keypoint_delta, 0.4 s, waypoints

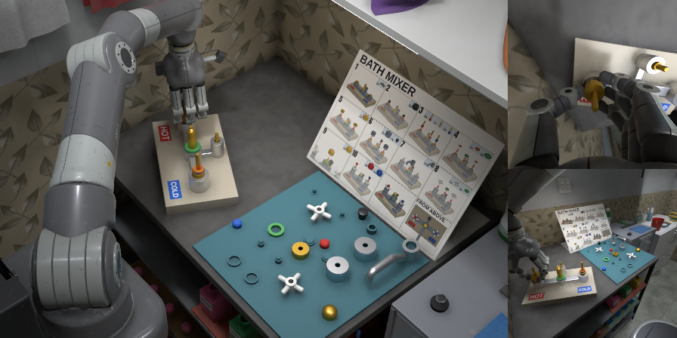R -164 1245 1463, 0 100 0, 28 0 -96, 33, tips 0 -26 175, 30 20 176, 0 30 179, -30 19 176. Base. Camera 1343, 0 71 71, 100 0 0

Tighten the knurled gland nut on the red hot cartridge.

R499500500487501505515500494t500493500i500508501m500506500r500508501 B500500500
